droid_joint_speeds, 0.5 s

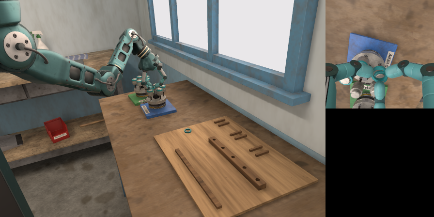R joints -52 51 72 -37 -101 -129, 473 397 135, 0 0 -100, -97 24 0, 23, tips 0 -20 136, 17 10 136, -17 10 136. Torso joints 586. Base. Camera 286 -580 498, 20 88 -43, 96 -27 -10

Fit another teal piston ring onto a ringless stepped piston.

[-0.15, 0.36, -0.79, -0.03, 0.25, 0.38, 0.94, 0.000, 0.000, 0.000, 0.004, -0.003, 0.000, 0.000, 0.000, 0.000, 0.000, 0.000, 0.000, 0.000]
